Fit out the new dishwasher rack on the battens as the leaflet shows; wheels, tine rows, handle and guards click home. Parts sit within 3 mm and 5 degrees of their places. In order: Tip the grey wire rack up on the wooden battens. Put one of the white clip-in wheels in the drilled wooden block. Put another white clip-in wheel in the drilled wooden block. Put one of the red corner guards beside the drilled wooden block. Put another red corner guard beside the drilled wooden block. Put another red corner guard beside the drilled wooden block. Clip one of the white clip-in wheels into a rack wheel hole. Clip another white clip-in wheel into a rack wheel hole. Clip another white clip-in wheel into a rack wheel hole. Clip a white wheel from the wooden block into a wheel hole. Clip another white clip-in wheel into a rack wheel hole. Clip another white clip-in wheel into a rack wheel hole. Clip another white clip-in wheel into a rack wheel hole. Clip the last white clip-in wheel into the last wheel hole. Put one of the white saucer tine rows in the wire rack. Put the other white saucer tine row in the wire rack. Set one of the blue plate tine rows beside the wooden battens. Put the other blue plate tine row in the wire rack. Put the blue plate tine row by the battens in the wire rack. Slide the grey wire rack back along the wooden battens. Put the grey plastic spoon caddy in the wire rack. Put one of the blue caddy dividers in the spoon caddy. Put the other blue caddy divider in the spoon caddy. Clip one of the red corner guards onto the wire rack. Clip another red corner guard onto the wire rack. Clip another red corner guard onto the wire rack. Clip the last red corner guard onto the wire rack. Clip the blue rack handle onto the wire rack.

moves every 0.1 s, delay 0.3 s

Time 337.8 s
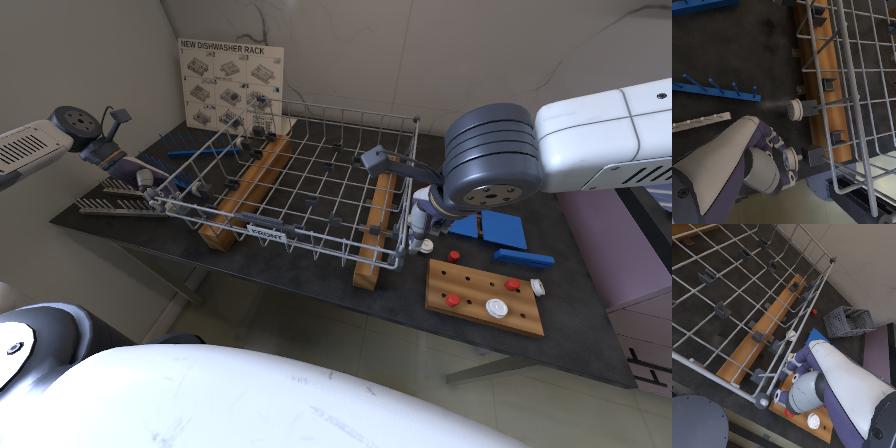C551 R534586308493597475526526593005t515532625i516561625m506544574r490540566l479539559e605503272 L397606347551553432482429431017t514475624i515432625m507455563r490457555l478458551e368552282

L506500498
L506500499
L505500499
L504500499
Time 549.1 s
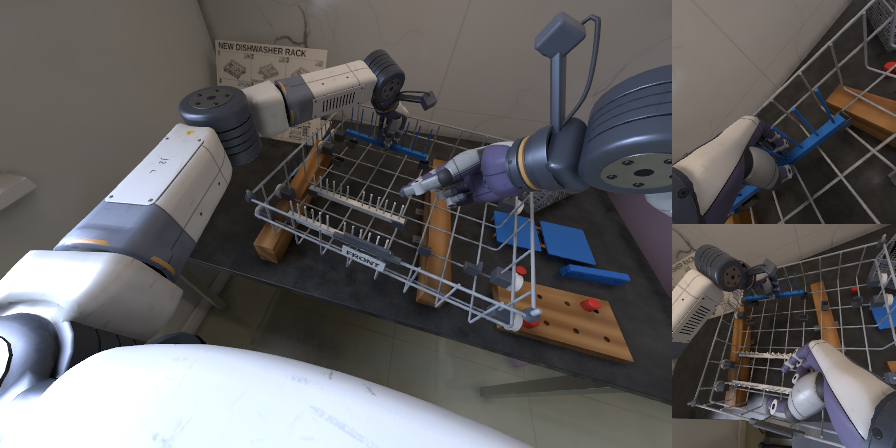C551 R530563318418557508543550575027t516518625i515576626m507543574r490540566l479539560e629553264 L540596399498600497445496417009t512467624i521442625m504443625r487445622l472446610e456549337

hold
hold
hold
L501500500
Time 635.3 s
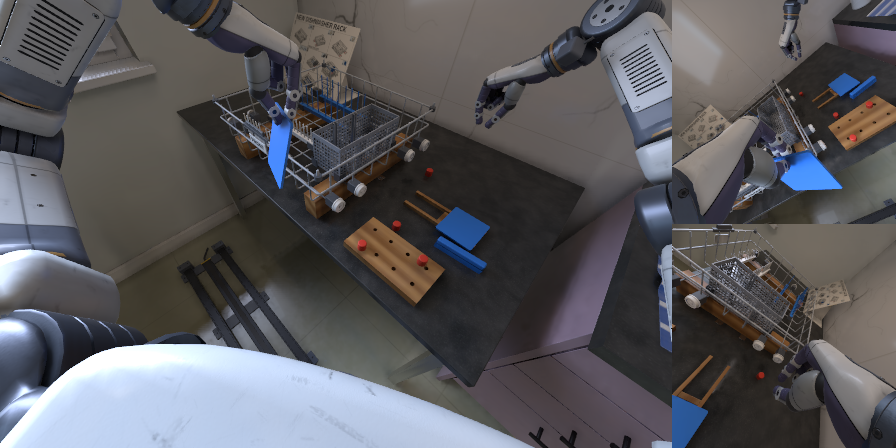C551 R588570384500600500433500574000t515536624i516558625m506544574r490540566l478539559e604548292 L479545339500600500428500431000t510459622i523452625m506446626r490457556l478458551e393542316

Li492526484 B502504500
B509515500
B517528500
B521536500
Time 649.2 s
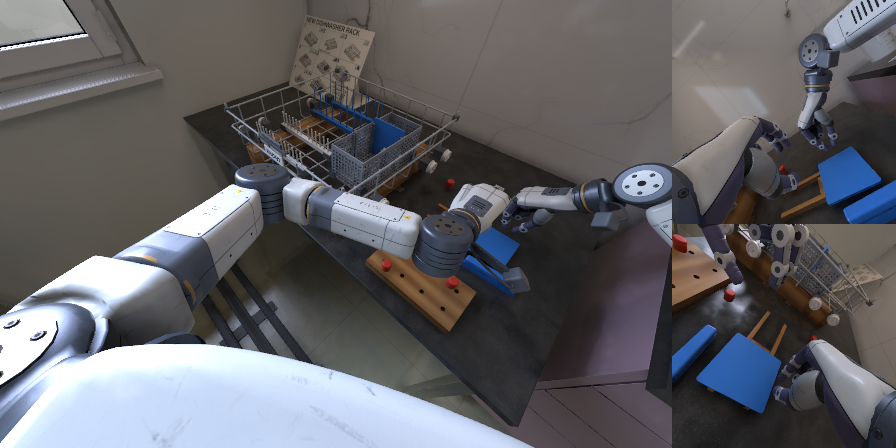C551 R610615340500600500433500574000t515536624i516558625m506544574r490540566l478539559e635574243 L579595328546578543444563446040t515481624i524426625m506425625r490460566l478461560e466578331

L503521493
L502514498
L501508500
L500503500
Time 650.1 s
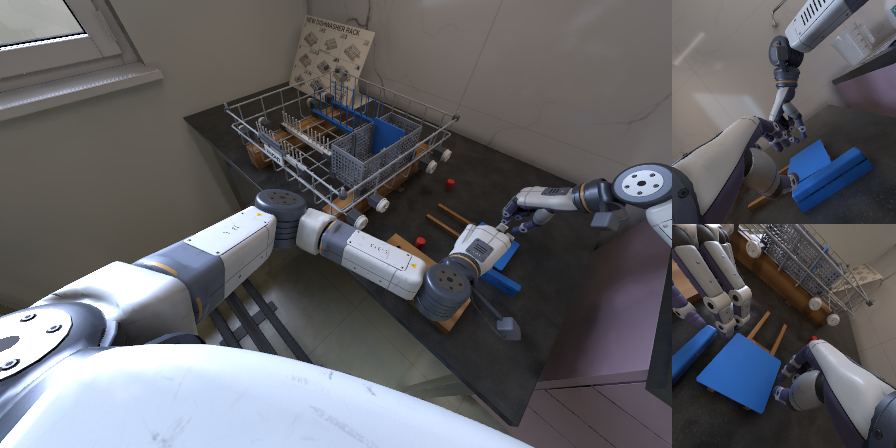C551 R610615340500600500433500574000t515536624i516558625m506544574r490540566l478539559e635574243 L584610319550574545445567451040t515481624i524426625m506425625r490460566l478461560e472589324

R500502500
R500504500
R500508500500499500500
R500510500500498500500
R499511499
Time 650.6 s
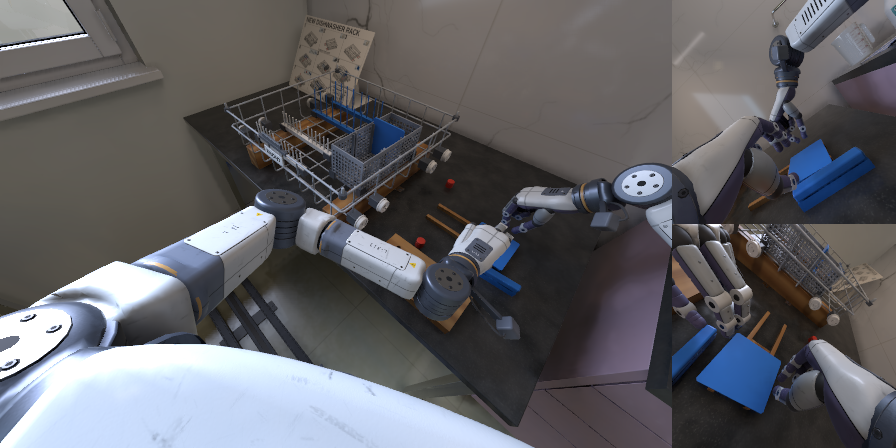C551 R610615340500600500433500575000t515536624i516558625m506544574r490540566l478539559e635574243 L584610319550574545445567450040t515481624i524426625m506425625r490460566l478461560e472589325

R499509500500499500500
R500507500
R500506500
R500505500
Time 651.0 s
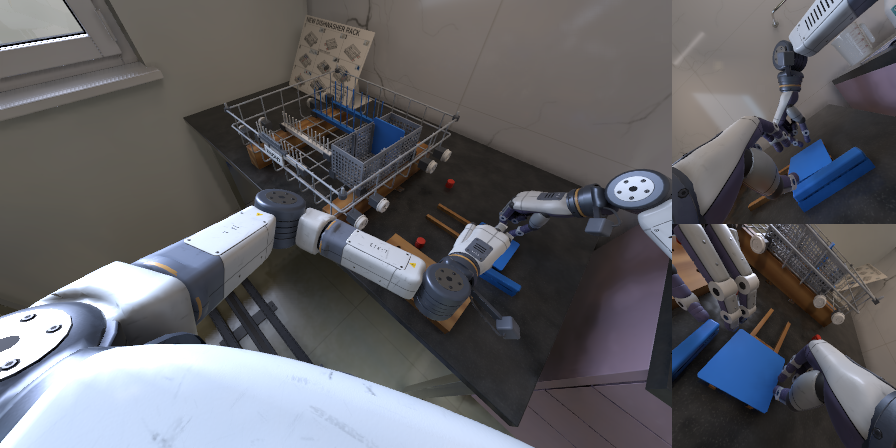C551 R610619339500600500432500573000t515536624i516558625m506544574r490540566l478539559e635576243 L584610319550574545445567450040t515481624i524426625m506425625r490460566l478461560e472589325

R500505500
R500504500
R500503500
hold
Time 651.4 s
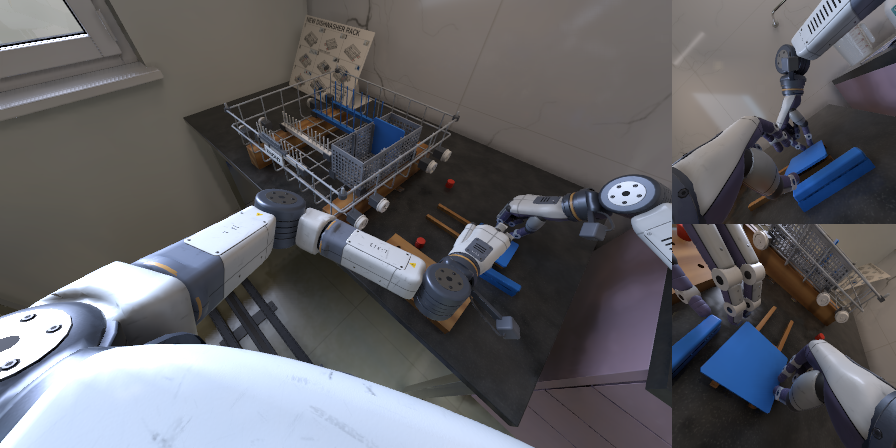C551 R610621339500600500432500573000t515536624i516558625m506544574r490540566l478539559e634577243 L584610319550574545445567450040t515481624i524426625m506425625r490460566l478461560e472589325

hold
hold
L504501503501500499500
Ri499501501 L509501506502499498500
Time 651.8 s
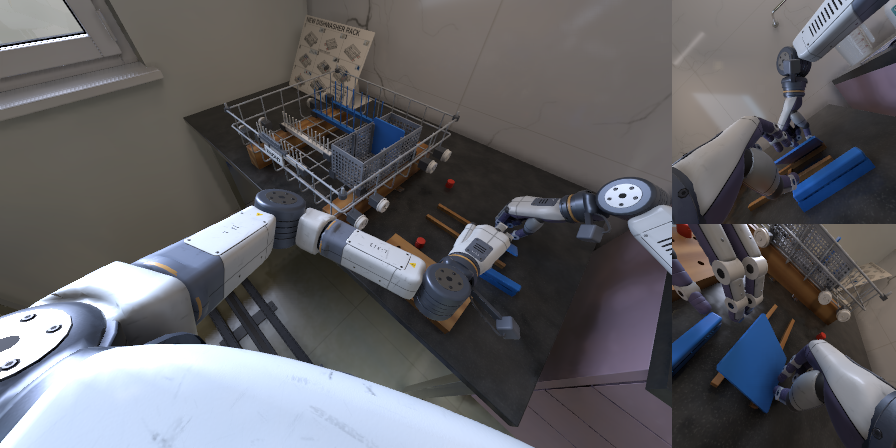C551 R610623340500600500432500573000t515536624i516557625m506544574r490540566l478539559e634577243 L584610319550574545445567450040t515481624i524426625m506425625r490460566l478461560e472589325

L514502508503498497500
L516503510503498497500
L515506510502499498500e508508492
L511509510e503514490
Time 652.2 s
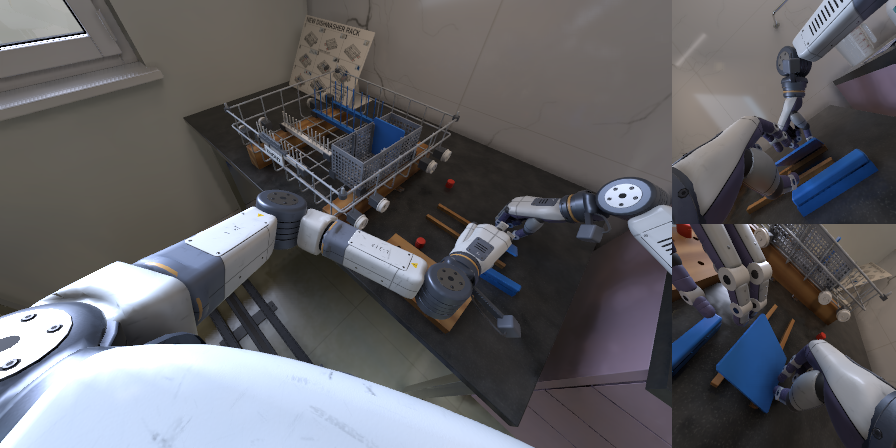C551 R610622339500600500432500573000t515536624i516558625m506544574r490540566l478539559e634577243 L586610321551573546446568451040t515481624i524426625m506425625r490460566l478461560e473590324

L508509507501500499500e501515490
Ri500500499 L505506505e500511493
L503503502e500506496
hold
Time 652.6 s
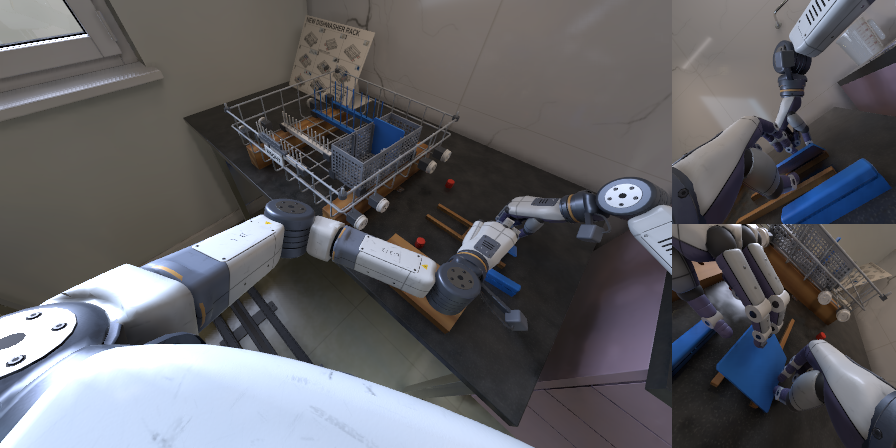C551 R610623339500600500432500573000t515536624i516558626m506544574r490540566l478539559e634577243 L592613325552570549449571452040t515481624i524426625m506425625r490460566l478461560e476594320

L500500500
Ri500499500 Lt500494500i500505500m500505500
hold
Li500505500m500505500
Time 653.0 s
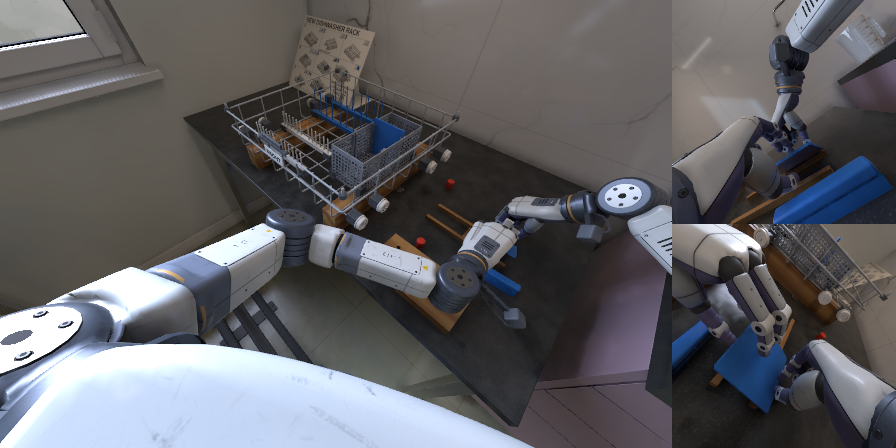C551 R610623339500600500432500573000t515536624i516558625m506544574r490540566l478539559e634577243 L593614326552569549449572453040t515481624i524426625m506425625r490460566l478461560e476597318

Lt500496500i500505500m500505500
Lt500496500i500505500m500505500
Li500505500m500505500
Lt500496500i500505500m500505500
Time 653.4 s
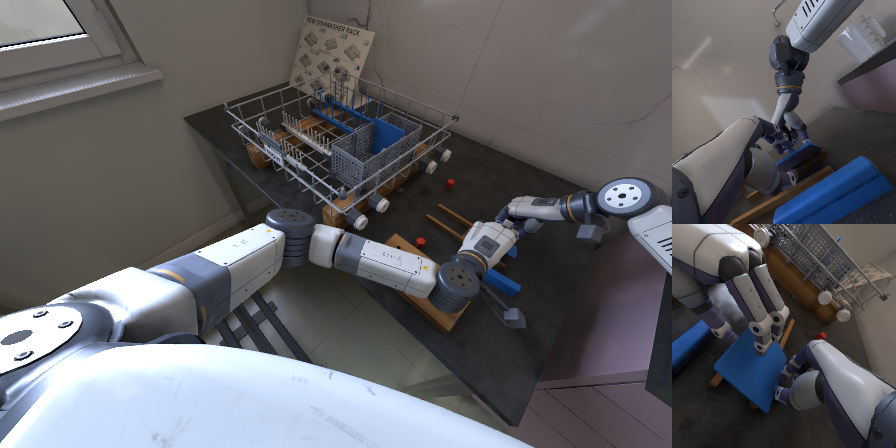C551 R610623340500600500432500573000t515536624i516557625m506544574r490540566l478539559e634577243 L593614326552569549449572453031t515476624i524430625m506430625r490460566l478461560e476597318

Lt500496500i500505500m500505500
Lt500496500i500505500m500505500
Ri500500501 Lt500496500i500505500m500506500
Lt500496500i500505500m500506500
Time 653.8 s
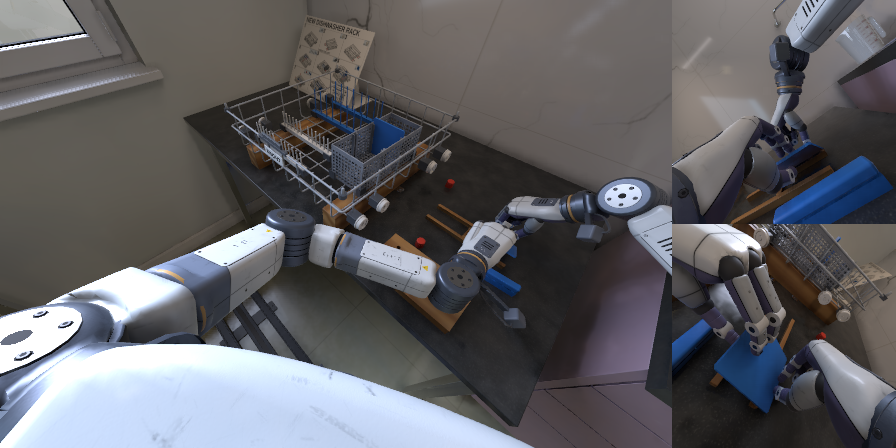C551 R610623340500600500432500573000t515536624i516557625m506544574r490540566l478539559e634577243 L593614326552569549449572453020t515471624i524437625m506436625r490460566l478461560e476597318

Lt500496500i500505500m500506500
Lt500496500i500506500m500506500
Lt500495500i500505500
Ri500501499 Lt500499500i499502500m500502499
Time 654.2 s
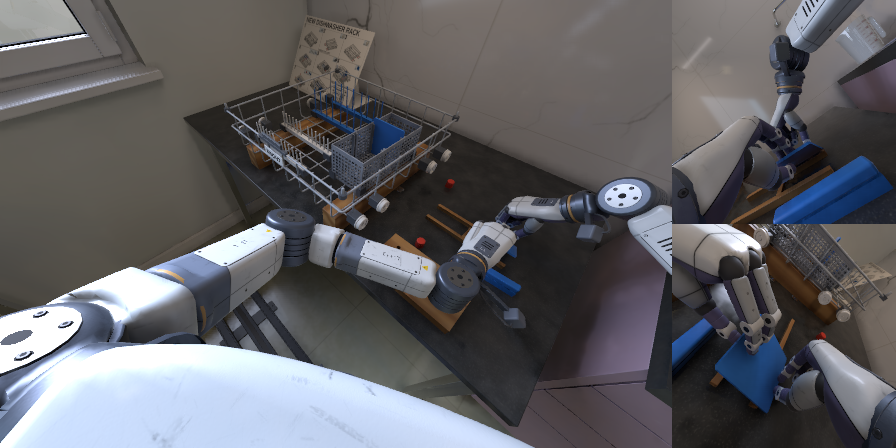C551 R610623340500600500432500573000t515536624i516557626m506544574r490540566l478539559e634577243 L593614326552569549449572453010t515467624i524442626m506442626r490460566l478461560e476597318

Lt502478491i497509495m499510493r500500499l501500499
Lt506460477i494519490m498520487r500500497l501500497
Lt509450463i493526484m497525482
Lt508452465i493525485r500500497l501500497
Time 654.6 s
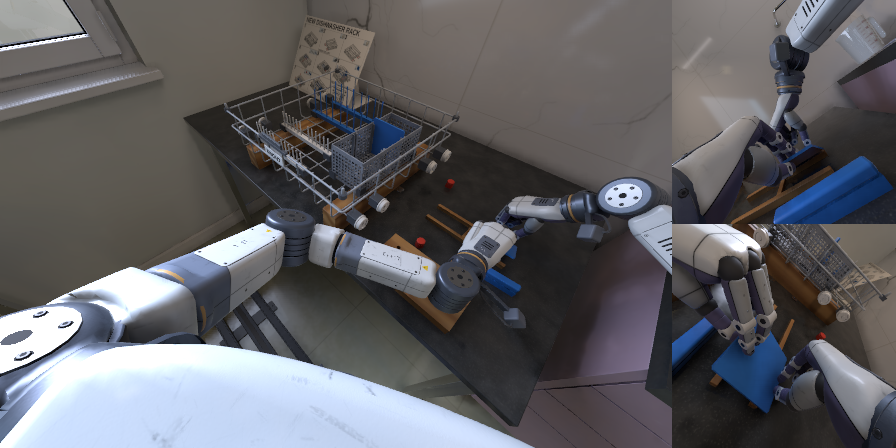C551 R610622340500600500432500573000t515536624i516557626m506544574r490540566l478539559e634577243 L593614326552569549449572453002t515464625i524447626m507447626r490460566l478461560e476597318

Lt508452465i492526485m497526482r500500497l501500497
L500500501
L502497502r500500497l500500498
L503493504r500499497l500500498
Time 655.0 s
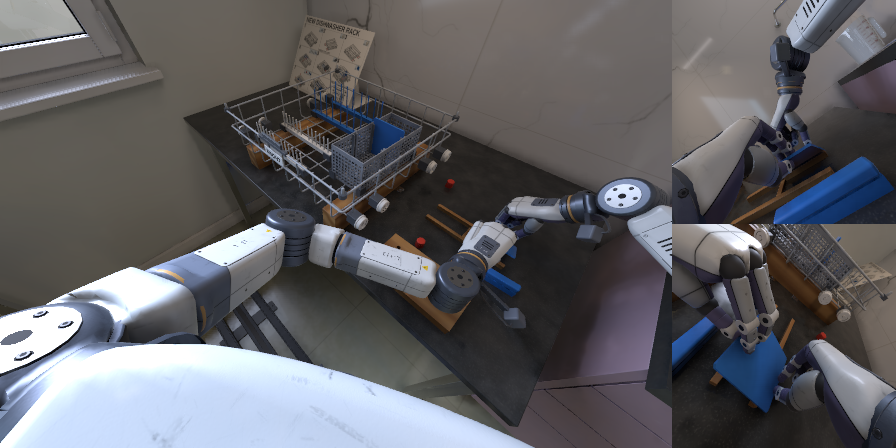C551 R610623339500600500432500573000t515536624i516557625m506544574r490540566l478539559e634577243 L593614327553569550449572453000t515461624i524448625m506448625r490460563l479461557e476597318

L505490504
L506487505
L506484505i493527484r500499498l500499499
L505480504
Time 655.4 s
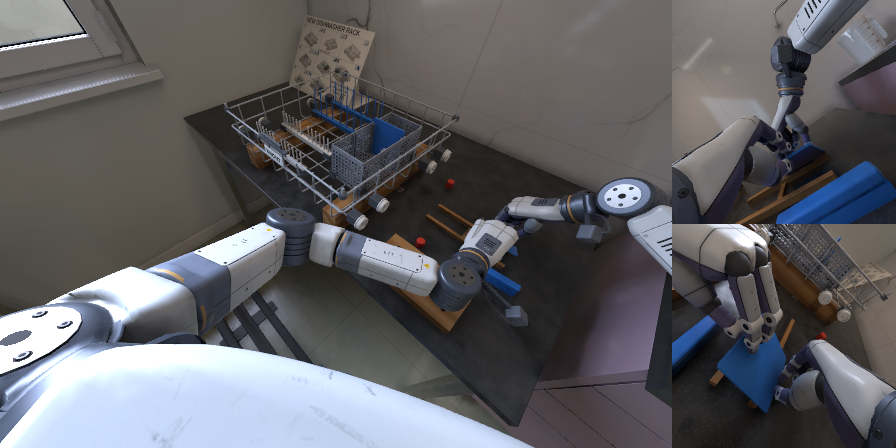C551 R610623339500600500432500573000t515536624i516557625m506544574r490540566l478539559e634577243 L594613327553569550449572453000t515461623i524448625m506448625r490460560l479461554e477596319

L503480503t508455467m497527480l500499499e504487506
L502483502
L501488501t508455468i492528483m497528480r499499499l500499499
L500494500
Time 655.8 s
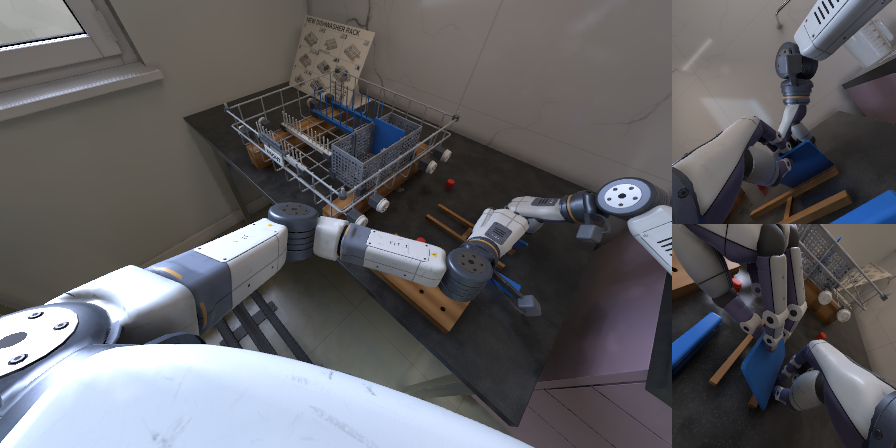C551 R610623339500600500432500573000t515536624i516557625m506544574r490540566l478539559e634577243 L596607329552569549449572453000t515459623i524447626m507447626r490459557l479460552e479593320

hold
hold
hold
L500500500e501491504
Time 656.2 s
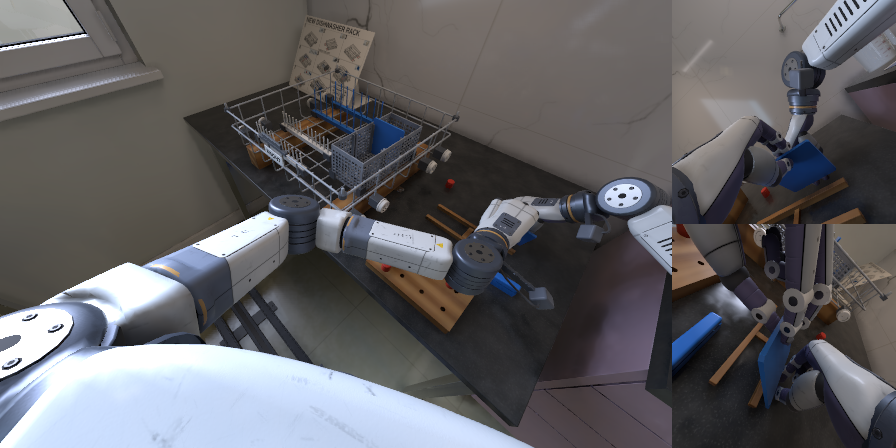C551 R610623339500600500432500573000t515536624i516557625m506544574r490540566l478539559e634577243 L597601330552570549449572453000t515459623i524447626m506447626r490458556l478459551e480589321

Le504476510
Le506466513
Le508462512
Ri500501501 Le509461509
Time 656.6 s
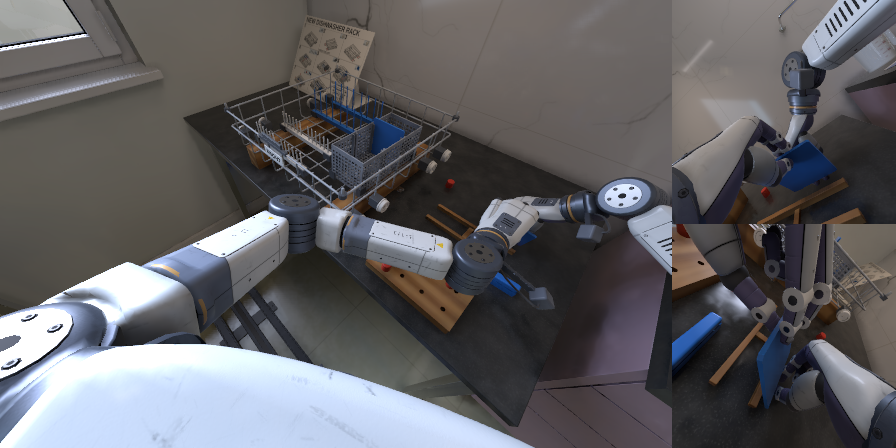C551 R610623339500600500432500573000t515536624i516557625m506544574r490540566l478539559e634577243 L597601330552569549449572453000t515459623i524447626m506447626r490458556l478459551e480588322

Le510461506
Le512460503
Le513462500
Le509471499
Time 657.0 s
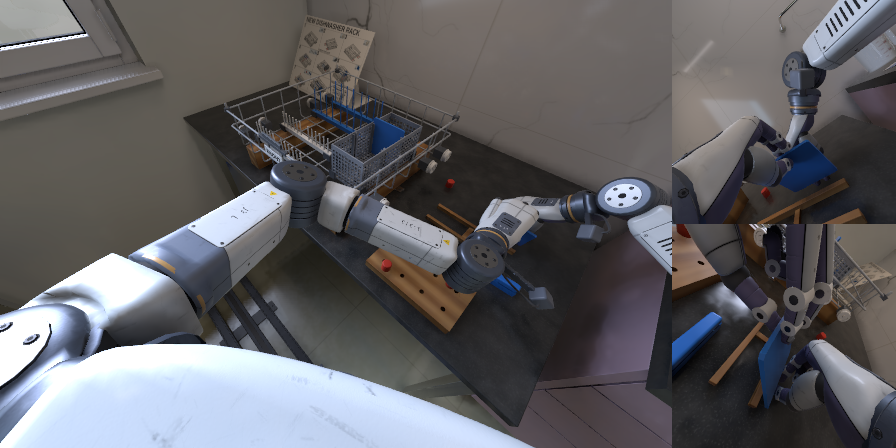C551 R610623339500600500432500573000t515536624i516557625m506544574r490540566l478539559e634577243 L597601330552569550449572453000t515459623i524447626m506447626r490458556l478459551e483573327

Lt508456469m497529479r500499500l500499500
Ri500499499
L500500500
hold
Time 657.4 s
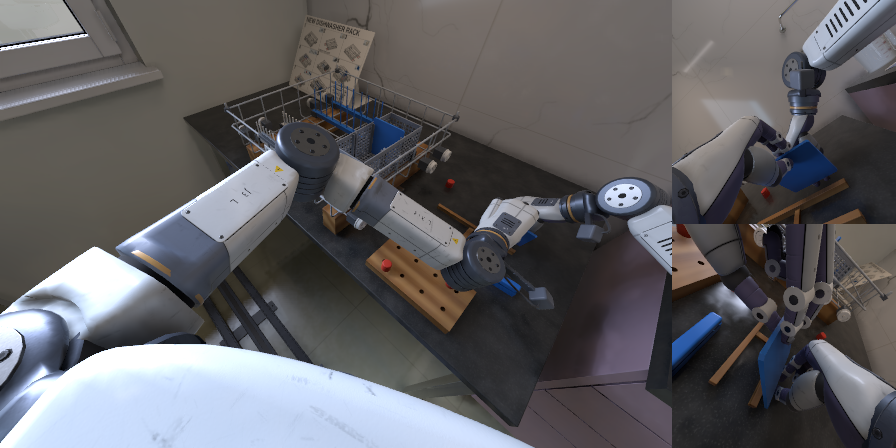C551 R610623339500600500432500573000t515536624i516558626m506544574r490540566l478539559e634577243 L597601330553569550449572453000t515459623i524447626m506447626r490458556l478459551e487557327

Ri500501500
R502499501 L497496502499500501500
R504497504 L493490505498500502500e488502506
R508492508 L486480511497500503500e476506511
R511486511 L479472517496500505500e468498514
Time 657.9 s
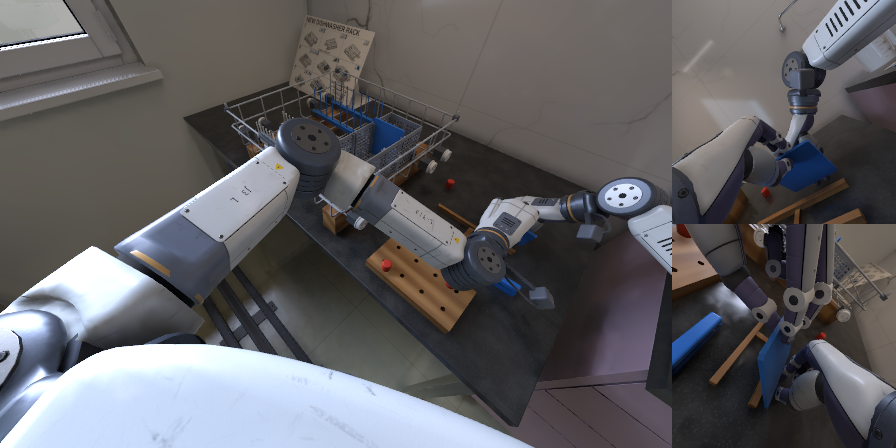C551 R610623339500600500432500573000t515536624i516557625m506544574r490540566l478539559e634577243 L597601330552569549449572453000t515459623i524447626m506447626r490457556l478458551e488557327

R514479514 L474466521494500506500e467478514
R516473515 L473462521494500507500
R515466513 L472460521494500507500
R511460510 L472460522493500507500e468462505
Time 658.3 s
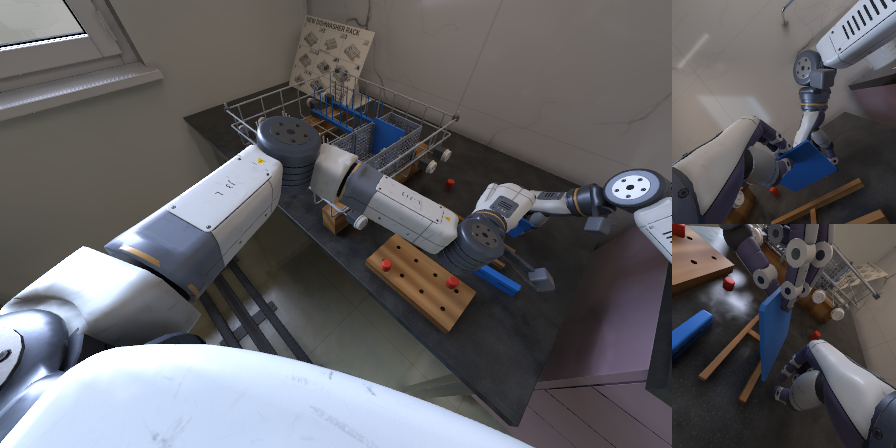C551 R613619342500600500432500573000t515536624i516558625m506544574r490540566l478539559e633576246 L591593334549574546446567449000t515459623i524447626m506447626r490457556l478458551e479557331

R506456506 L472461522493500507500t508456470i491529482m497529478e468461502
R502453503 L472461521494500507500e469464499
R501452501 L472461521494500507500e470469497
R501451500 L472461523493500507500e472471495
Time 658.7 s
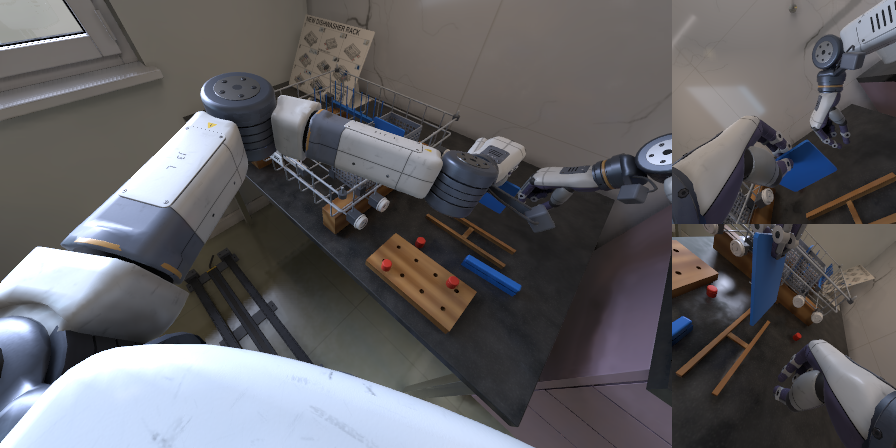C551 R619607348500600500432500573000t515536624i516558625m506544574r490540566l478539559e632571253 L580579342542582540440558444000t515459623i524447626m506447626r490457556l478458551e464541335

R500450500 L471465524493500507500e473472493
R499451500 L469471524493500507500
R500453500 L465480527493499507500
R500457500 L463489529494499507500
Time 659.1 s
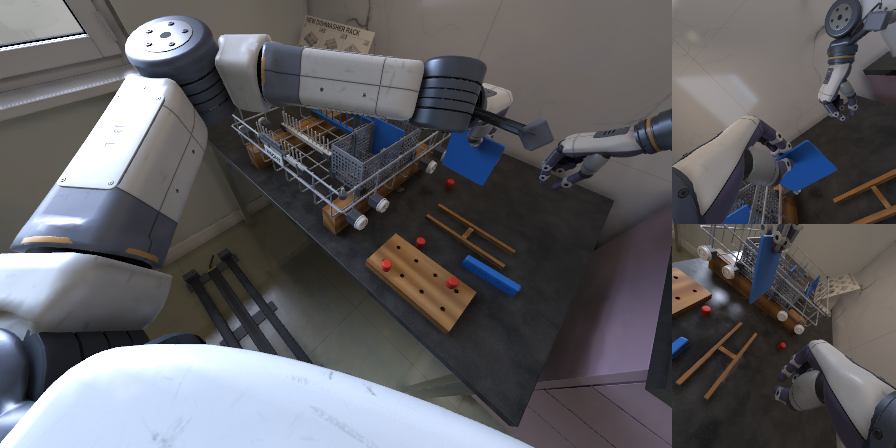C551 R620587349500600500432500573000t515536624i516558625m506544574r490540566l478539559e632563257 L568562351533589532435546439000t515459623i524448625m506447626r490457556l478458551e451528334

R500466501 L460496531494500507500
R500477501 L459498531493500507500
R500488500 L459500532493500507500e479503498
L460500532494500507500e481502497
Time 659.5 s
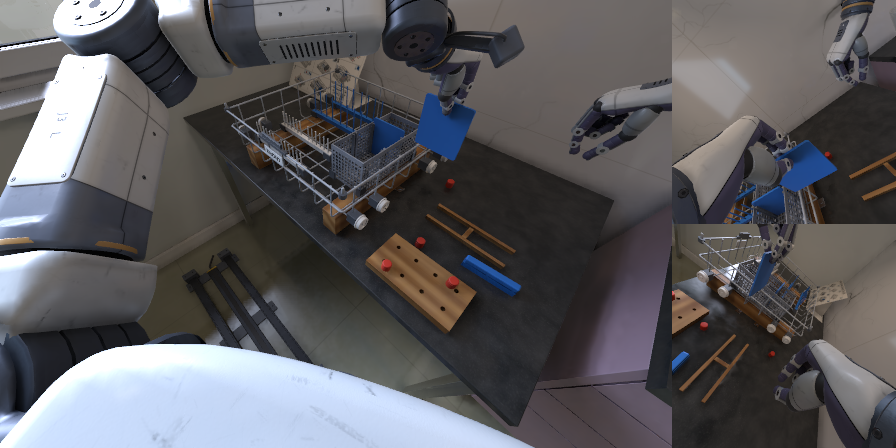C551 R620564349500600500432500573000t515536624i516558625m506544574r490540566l478539559e630554263 L551551363522595522431531435000t515459623i524448625m506447626r490457556l478458551e440522332

L463501529495500507500e486503498
L467503525495500506500e490505499
L476507519496500504500
L486511511498499503500
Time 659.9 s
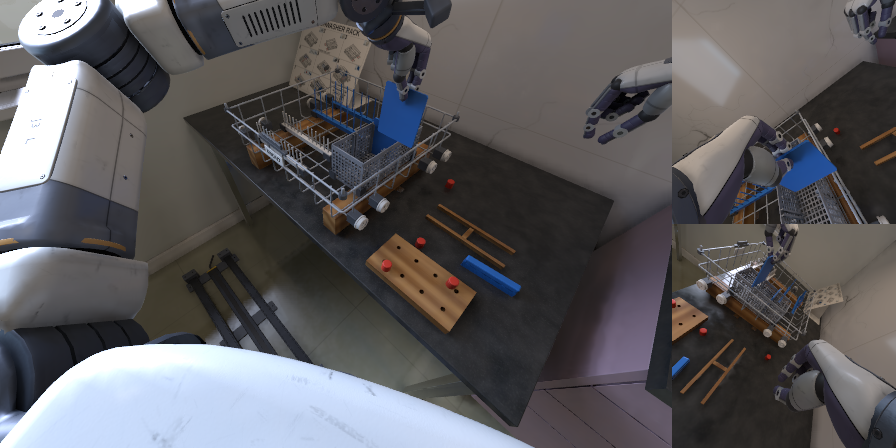C551 R620558349500600500432500573000t515536624i516558625m506544574r490540566l478539559e629550264 L535551375514598513429519432000t515459623i524448625m506447626r490457556l478458551e431524331

L494510505t508457471m497530477
L498507501
L500504500500500500500
hold
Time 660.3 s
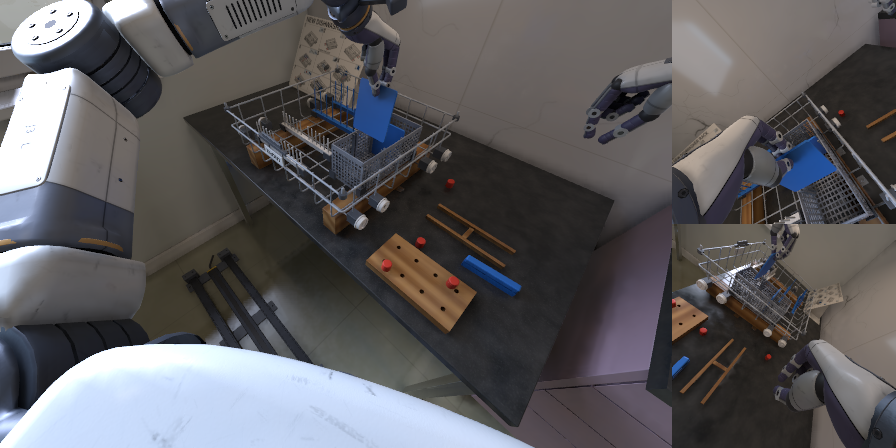C551 R620557349500600500432500573000t515536624i516558625m506544574r490540566l478539559e629550264 L522554385506600506428509431000t515459623i524448625m506447626r490457556l478458551e428526331

hold
L501501499501500499500
L500501498502500498500
L499502498503500496500
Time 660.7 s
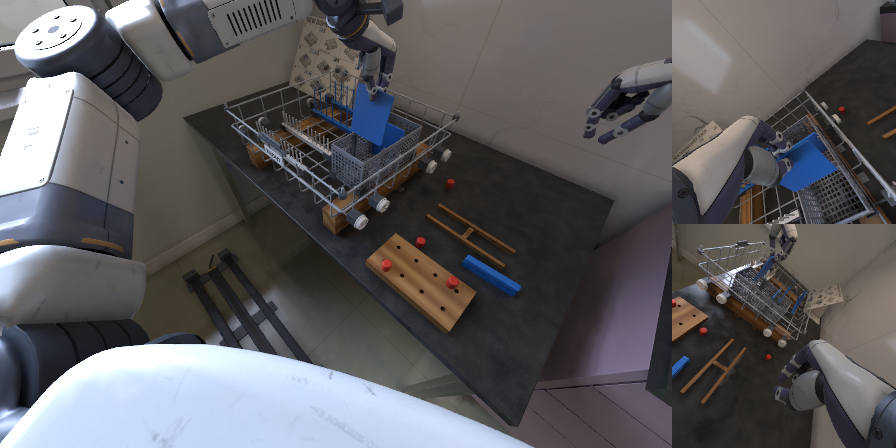C551 R620557349500600500432500573000t515536624i516558625m506544574r490540566l478539559e629550264 L521556385506600506428508431000t515459623i524448625m506447626r490457556l478458551e427527331

L499502498505499495500
L498503498506499494500
L499503498505500494500
L499502498504500496500
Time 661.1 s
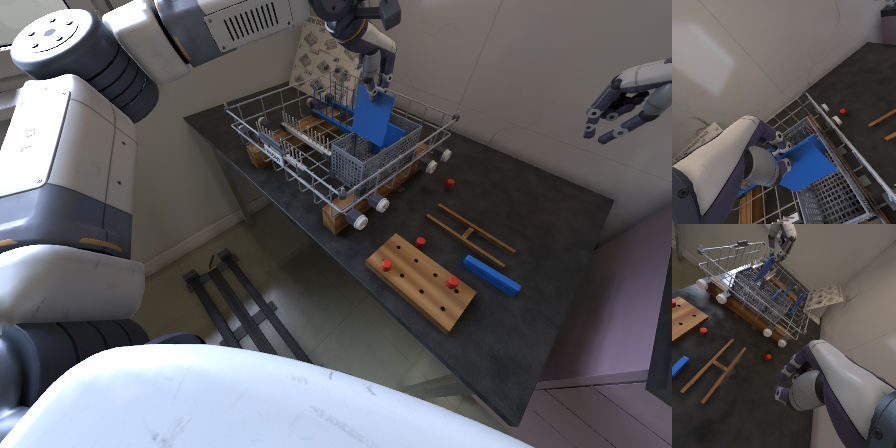C551 R620558349500600500432500573000t515536624i516558625m506544574r490540566l478539559e629550265 L521556385509599509428513431000t515459623i524448625m506447626r490457556l478458551e425528331

L500501499503499497500
hold
hold
hold
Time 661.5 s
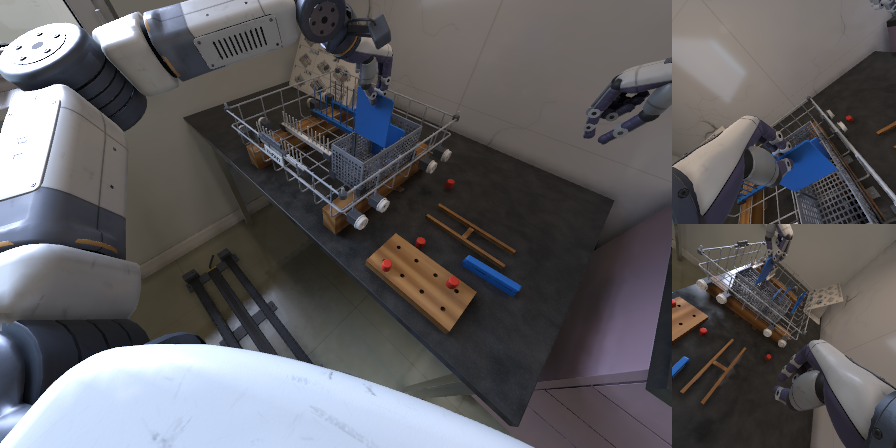C551 R620558349500600500432500573000t515536624i516558625m506544574r490540566l478539559e629550264 L521557384516597516430523432000t515459623i524448625m506447626r490457556l478458551e420530330

hold
L501501500500500501500
L501502501
L501503501t508458472i491530481m497530476
L501505500
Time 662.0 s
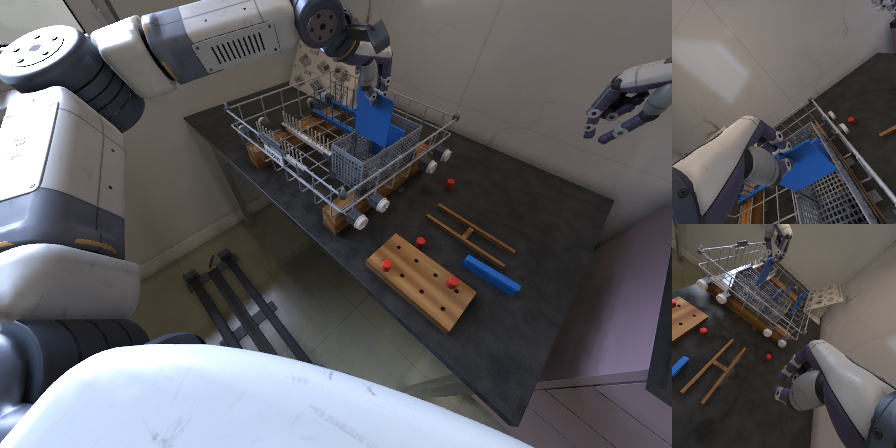C551 R620558349500600500432500573000t515536624i516558625m506544574r490540566l478539559e629550264 L521558384518597518431525432000t515459623i524448625m506447626r490457556l478458551e419531330

L501507500
L500508500
L500510500
L501511500499500501500e500499500
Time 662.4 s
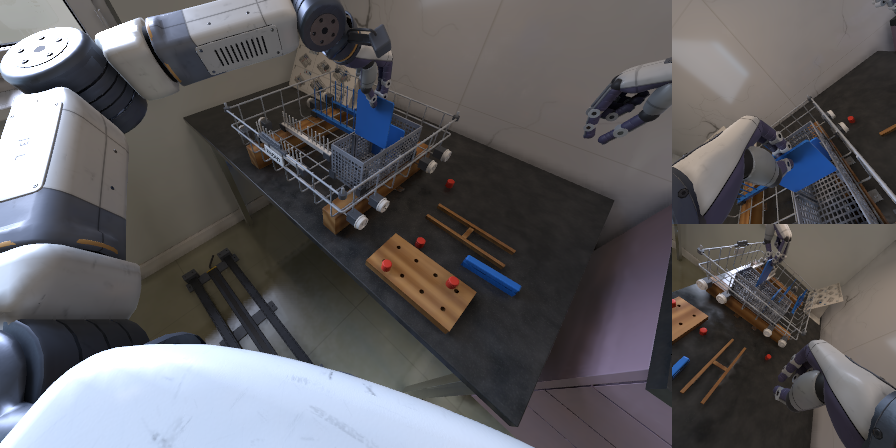C551 R620558349500600500432500573000t515536624i516558625m506544574r490540566l478539559e629550264 L522559384517597518431525432000t515459623i524448625m506447626r490457556l478458551e420531330

L501512501
hold
hold
hold
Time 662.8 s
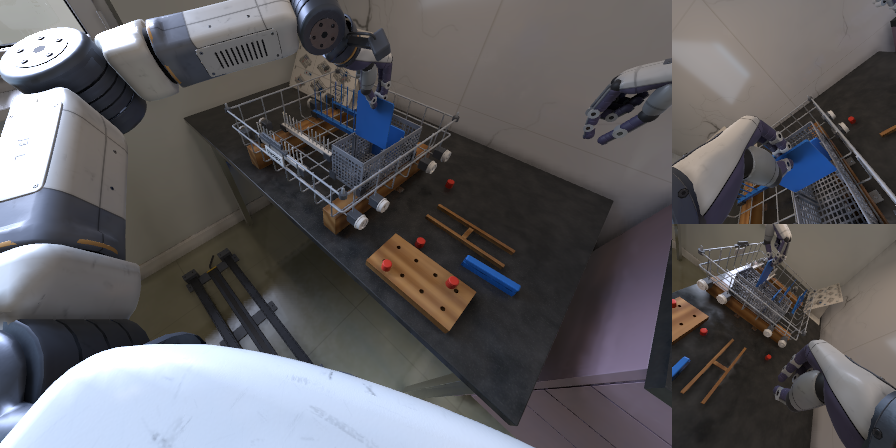C551 R620558349500600500432500573000t515536624i516558625m506544574r490540566l478539559e630550265 L522559385518597519431526432000t515459623i524448625m506447626r490457556l478458551e420531331

L501509501
L501506501
L501501501
L500496500
L500493500
L500491500
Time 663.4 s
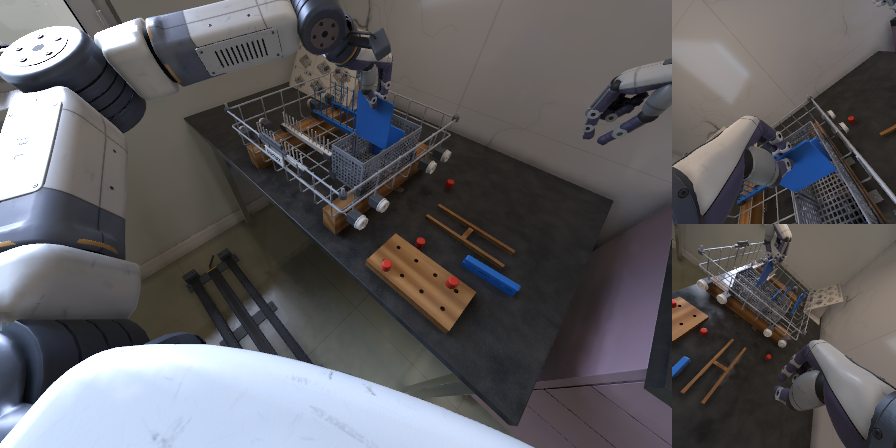C551 R620558349500600500432500573000t515536624i516558625m506544574r490540566l478539559e630550265 L522559385517597518431525432000t515459623i524448625m506447626r490457556l478458551e420531330

hold
hold
hold
hold
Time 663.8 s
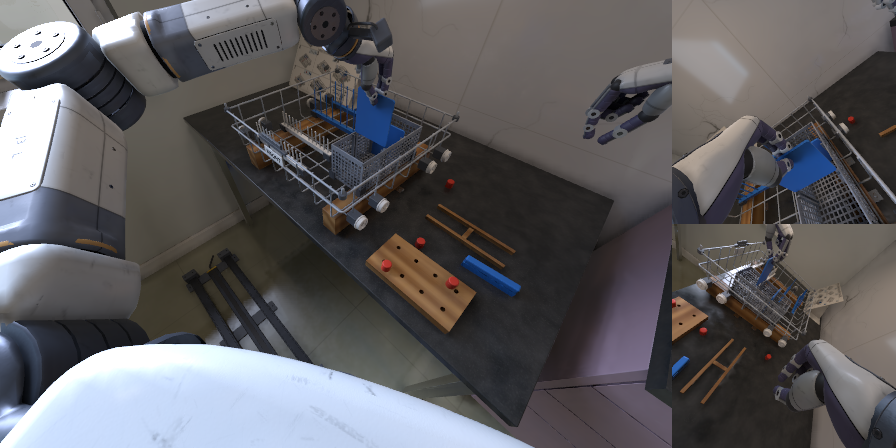C551 R620558349500600500432500573000t515536624i516558625m506544574r490540566l478539559e629550264 L522557384516597517431524432000t515459623i524448625m506447626r490457556l478458551e420530330

R500500500
hold
L499501499
L498502499
L498504499
L499505499
L499507499500500499500
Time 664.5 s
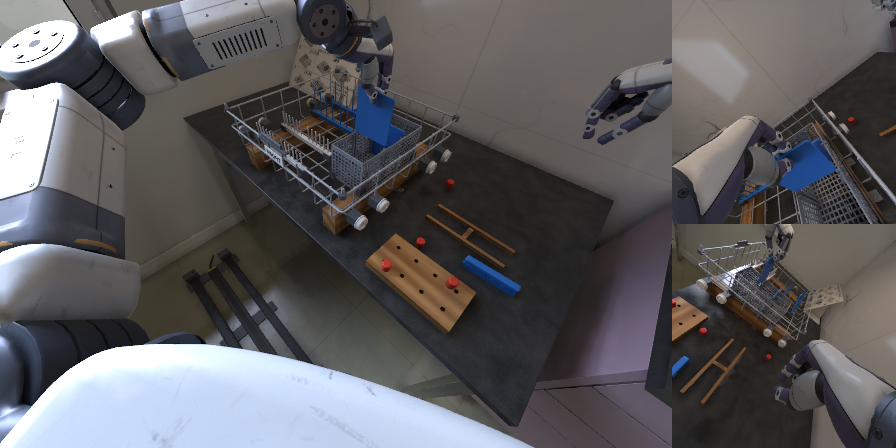C551 R620558349500600500432500573000t515536624i516558625m506544574r490540566l478539559e629550264 L522557384517597518431524432000t515459623i524448625m506447626r490457556l478458551e420530330

L499508500
L499508500
L500506500
L500505500
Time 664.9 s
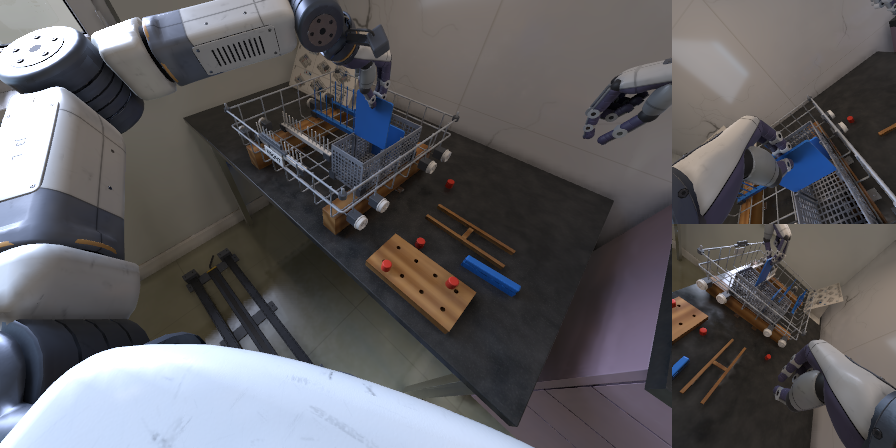C551 R620558349500600500432500573000t515536624i516558625m506544574r490540566l478539559e629550264 L521559384517597518431525432000t515459623i524448625m506447626r490457556l478458551e419531330

hold
hold
Lt507458473i491531480
hold
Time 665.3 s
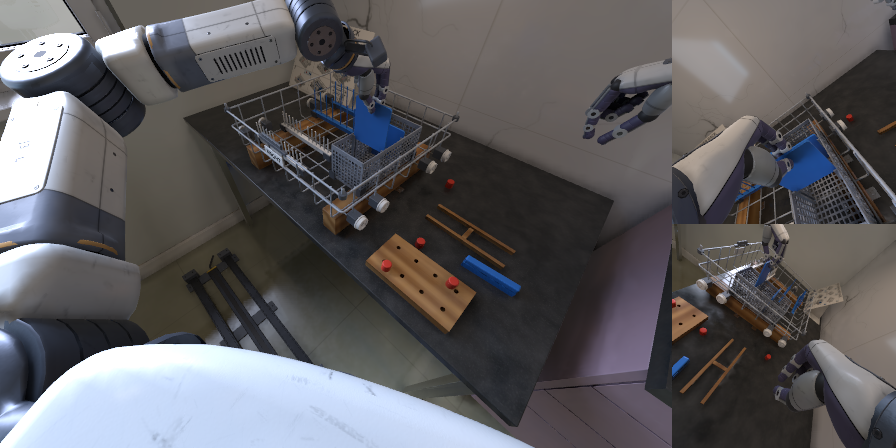C551 R620558349500600500432500573000t515536624i516558625m506544574r490540566l478539559e629550264 L521562384517597517431525432000t515459623i524448625m506447626r490457556l478458551e418533330

hold
L500504500
L500509500
L500516500
L500522500
L500526500e499508501
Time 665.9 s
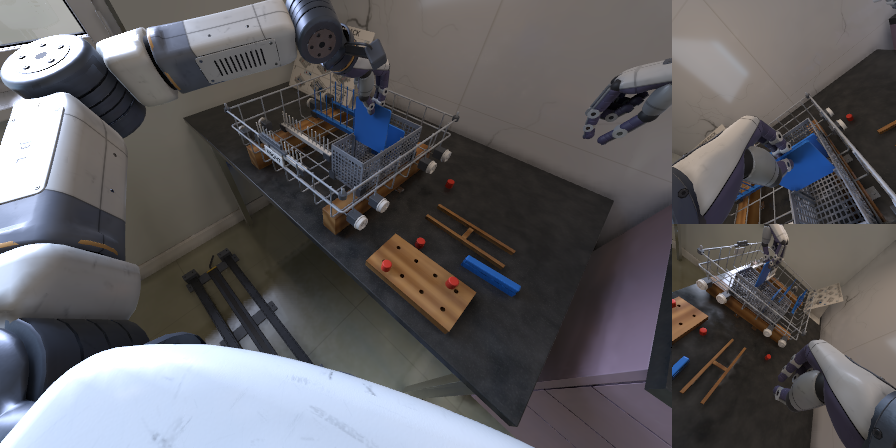C551 R620558349500600500432500573000t515536624i516558625m506544574r490540566l478539559e629550265 L521563384517597518431525432000t515459623i524448625m506448626r490457556l478458551e418533330

L500526500
L500525500
L500522500
L500517500
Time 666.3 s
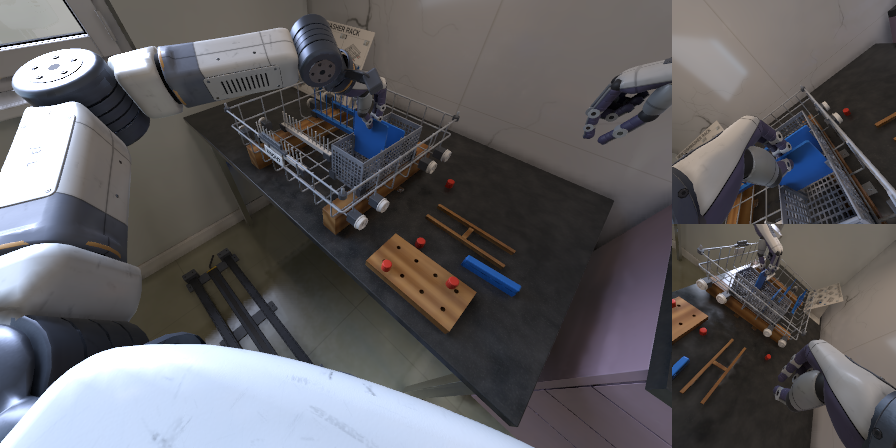C551 R620558349500600500432500573000t515536624i516558625m506544574r490540566l478539559e629550264 L521572384517597518431525432000t515459623i524448625m506448626r490457556l478458551e418536330

L500512500m497530475
L500508500
L500505500
hold
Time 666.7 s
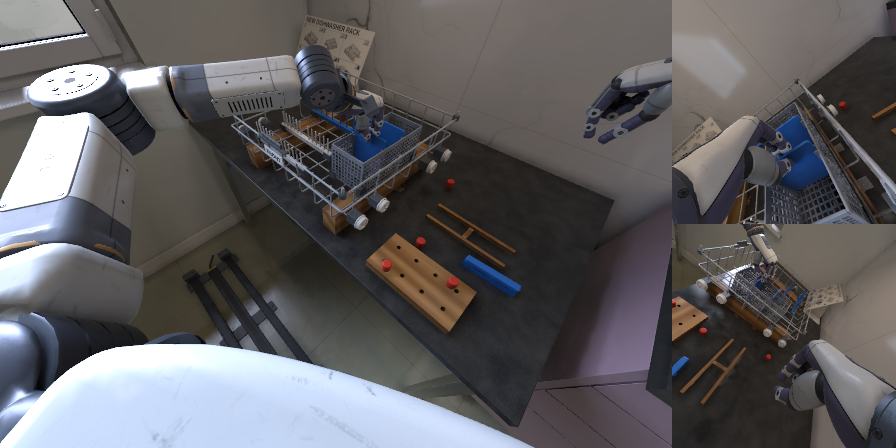C551 R620557349500600500432500573000t515536624i516558625m506544574r490540566l478539559e629550265 L521580384517597517431525432000t515459623i524448625m506448626r490457556l478458551e417540331

hold
Lt504476490i495517492m498517490
Lt500501500i500501500m500501500
Lt500502500i500498500m500498500
Lt499503500i498496500m500496500
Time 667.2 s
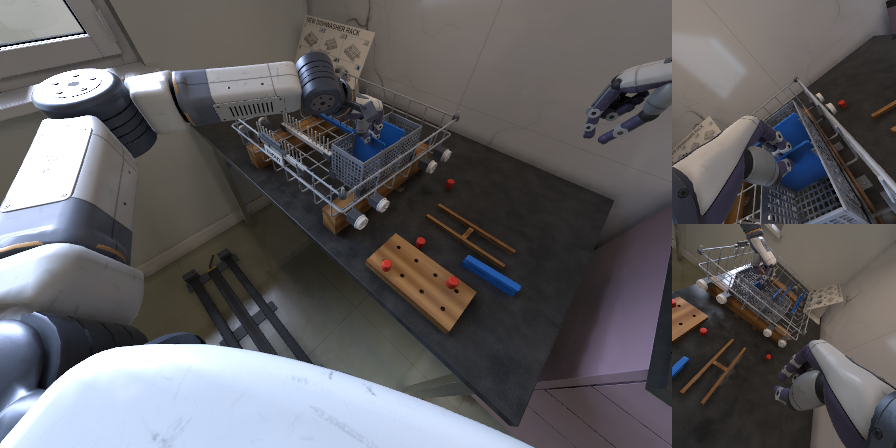C551 R620557349500600500432500573000t515536624i516558625m506544574r490540566l478539559e629550265 L521582384518597518431525432000t515460623i524448625m506448625r490457556l478458551e417542331

Lt500509500i499490499m500489499r500501502l500501501
Lt500511500i499488499m499488499r500500504l501502505
Lt500507501i499492500m499493500r500501505l500501503
Lt500502501r500501503l501502505
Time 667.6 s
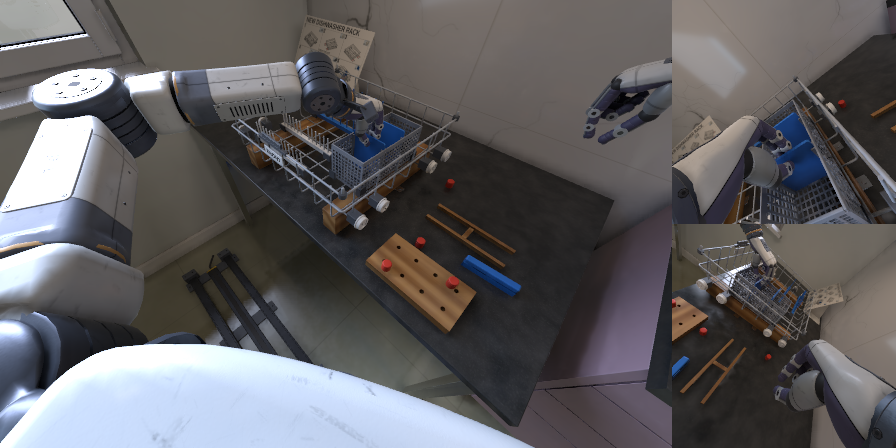C551 R620558349500600500432500573000t515536624i516558625m506544574r490540566l478539559e629550265 L521583384517597518431525432002t515463623i525445626m507445626r490457556l478458551e417542331

Lm500501500r500503504l500500503
Li500501500l500500502
Lr500501503l500500502
Lr500500502
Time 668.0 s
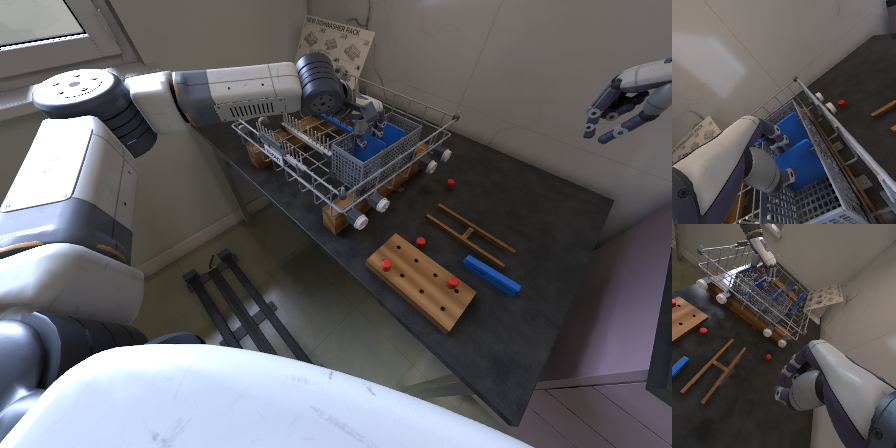C551 R620557349500600500432500573000t515536624i516558625m506544574r490540566l478539559e629550265 L521583384517597518431525432021t515472624i523435625m506435626r490458561l478460556e417542331

hold
Lr500500502l501500501
hold
R497502499500501500500t500487500i499513500 L500499500l501501501
R491506497500503500500t500483500i499517500 L500496500
R482513493500507500500e509509484 L500491500
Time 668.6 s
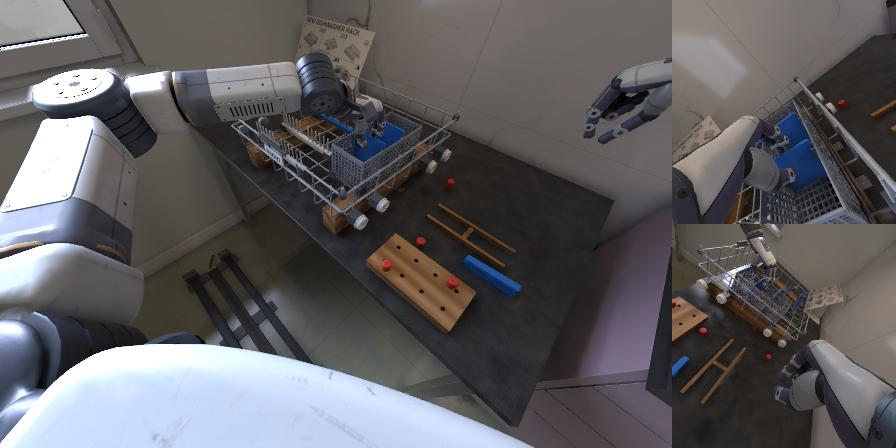C551 R620557349500600500432500573000t515536624i516558625m506544574r490540566l478539559e629550265 L521583384517597518431525432020t515471624i523436625m506435625r490460566l478460559e417542331

R472520490500511500500 L500486500
R465525487500513500500 L500482500
R460528486500514500500 L500479500
R459529486500515501500 L500481500e501487498
